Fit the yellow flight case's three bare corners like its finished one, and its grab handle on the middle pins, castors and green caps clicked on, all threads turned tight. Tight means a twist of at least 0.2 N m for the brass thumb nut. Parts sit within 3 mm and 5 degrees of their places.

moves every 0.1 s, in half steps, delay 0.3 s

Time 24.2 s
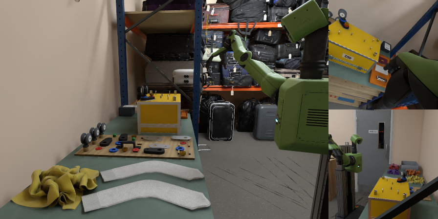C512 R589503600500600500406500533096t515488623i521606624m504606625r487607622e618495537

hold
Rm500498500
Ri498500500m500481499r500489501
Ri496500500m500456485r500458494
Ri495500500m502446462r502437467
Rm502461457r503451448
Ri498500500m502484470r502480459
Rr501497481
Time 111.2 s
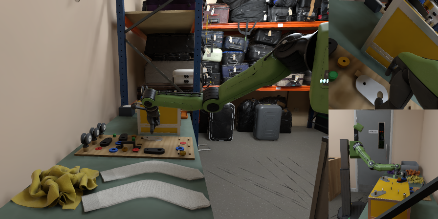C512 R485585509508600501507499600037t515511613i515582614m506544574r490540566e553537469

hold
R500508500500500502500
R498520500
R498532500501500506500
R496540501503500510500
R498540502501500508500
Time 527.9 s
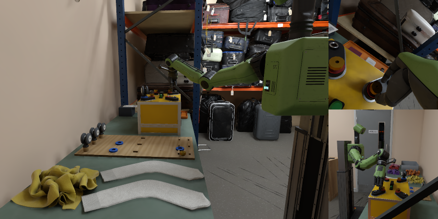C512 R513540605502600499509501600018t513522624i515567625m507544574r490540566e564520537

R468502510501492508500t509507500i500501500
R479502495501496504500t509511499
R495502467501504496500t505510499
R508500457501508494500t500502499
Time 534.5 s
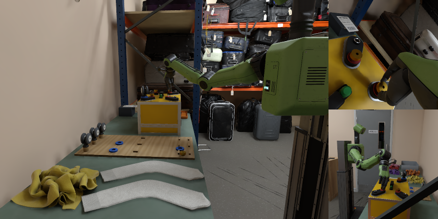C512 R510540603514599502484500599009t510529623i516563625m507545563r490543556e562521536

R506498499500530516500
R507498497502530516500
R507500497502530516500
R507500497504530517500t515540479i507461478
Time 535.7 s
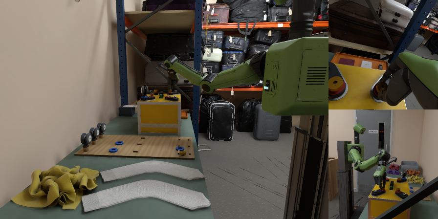C512 R510540603480597511544500590009t510530623i517563625m507545563r490543556e566524537

Rt517540479
hold
hold
Rt509522492i502478492
Rt499500500i500499500
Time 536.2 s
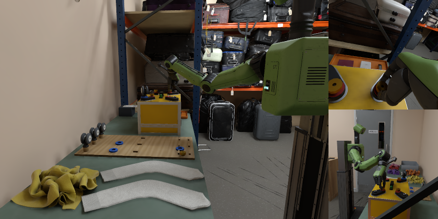C512 R510540603479597512547500588009t511530623i517564625m507545563r490543556e566525537

Rt499499500i500501500
Rt500498500i501502500
Rt501497500i501503500
Rt501493500i500506500m500499503r500499502
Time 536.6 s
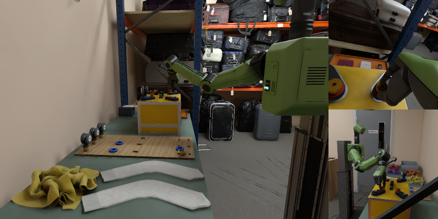C512 R510540603479597512546500589011t511529623i516564625m507545563r490543556e566525537

Rt502495501i499506500m500499507r500498506
Rt503497501i499502500m499498507r500497507
Rm499500506r500498506
Rt502501500i499499500m500500504r500499504
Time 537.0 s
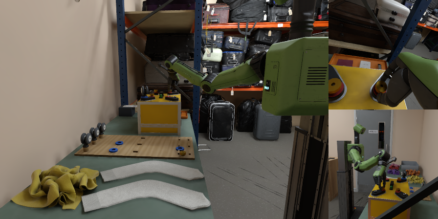C512 R511540602479597511547500588017t511525624i517569626m507545564r490543556e566525537

Rm500500502
Rm500500502
hold
R498498500500498500500t501501500i500499500r500500501
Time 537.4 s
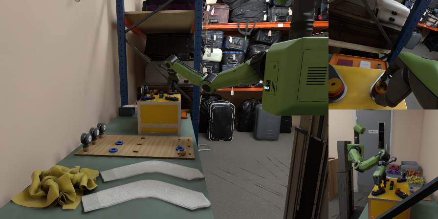C512 R511540602479597511547500588020t514522624i515572626m506543572r490540565e566525537

R498498500498494498500
R498500500497488492500
R498500502496478487500
R498500502494472483500
R496498501494470483500
R496498501494468483500
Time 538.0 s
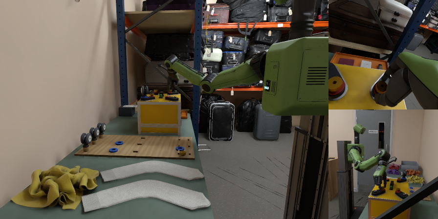C512 R510540602481598509543500590019t515523624i515571626m506543574r490540566e566524537

R498498500495468481500
R498500500497468481500
R496500499499468482500
R496500499501468482500
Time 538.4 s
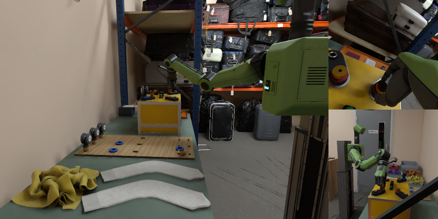C512 R510540603493600502521500598019t515523624i515571626m506543574r490540566e564522537

R496498499501468482500
R496498499501470482500
R496500497502472484500
R496500497504478486500
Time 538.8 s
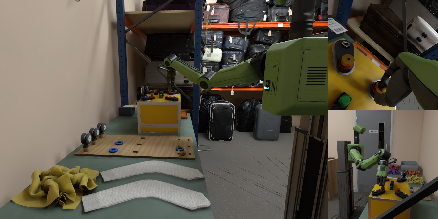C512 R510540603507600500497500600019t515523624i515571626m506543574r490540566e563521536

R498500500503486492500
R500500500501494496500
hold
hold
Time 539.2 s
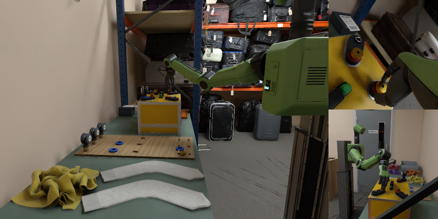C512 R510540602518598504477500597019t515523624i515571626m506543574r490540566e562521536

R500498500500500500500
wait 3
Rt500505500i500494500
hold
Rt500505500i500493500
Rt499504500i500493500
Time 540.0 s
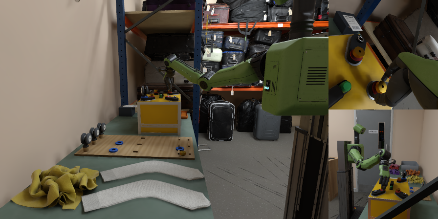C512 R510540603520598505474500596017t515524624i515570626m506543574r490540566e562521536

Rt500508498i501490497r500500499
Rt502524492i504475490m500500498r500500498
Rt505538482i508462480m500500497r500500497
Rt506542479i509460477m500500497r500500497
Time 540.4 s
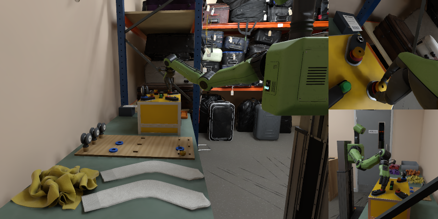C512 R510540603520598505474500596011t515528624i515564626m506543574r490540566e562521536

Rt506543478i509459476m500500497r500500497
Rm500500497r500500497
R500498498500502502500m500500497r500500497
R500498498499506504500m500500497r500500497
R502498500499512506500
